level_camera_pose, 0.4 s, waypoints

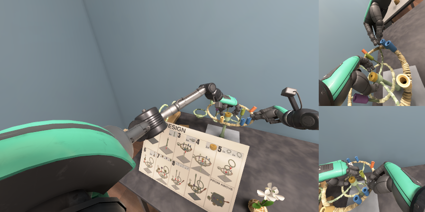R 415 363 425, -46 70 55, 77 0 64, 0, tips 15 41 124, 23 50 126, 6 50 125, -10 41 60, -21 40 54. L 354 408 518, 21 97 14, -98 20 7, 42, tips 15 -18 124, 24 -76 125, 7 -75 125, -10 -40 66, -21 -39 60. Base. Head 48 28. Camera 609, -5 53 85, 100 9 0
R604591356454570555577500564000t500500500i500500500m500500500r500500500l500500500 L589602379521597514402520507042t500500500i500500500m500500500r500500500l500500500 B500500500 E500500

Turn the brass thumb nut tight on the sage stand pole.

Rt500503499i499498499m500499499l501499500 L588602380520597514402520507036t500495500i500506500m500506500l501499500
